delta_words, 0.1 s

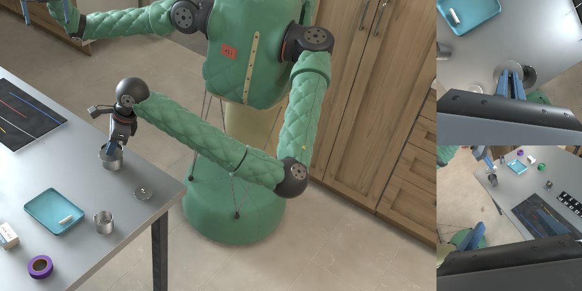R -493 776 1408, 26 66 -71, -91 -8 -41, 110. L -242 955 1010, -35 94 -5, -15 0 99, 8. Camera 1058, 5 67 74, 100 -7 0

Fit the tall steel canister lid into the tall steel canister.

R right 0 tipaway 0 L away 3 tipnear 1 close 8
